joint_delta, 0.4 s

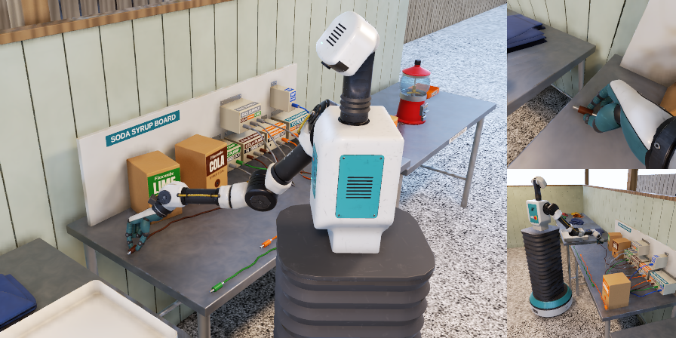R joints 28 21 54 39 -43 12, 592 -378 14, 18 44 -88, 91 -41 -2, 2, tips 16 35 124, 16 59 125, 7 44 66, -9 40 59, -21 40 53. Torso joints 433. Base. Camera 215 1154 1053, 0 -90 -44, -100 0 1

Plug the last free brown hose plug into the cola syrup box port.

R378500754363418721498t502525489i505474488m500500497r499501498l500501498 B500500500
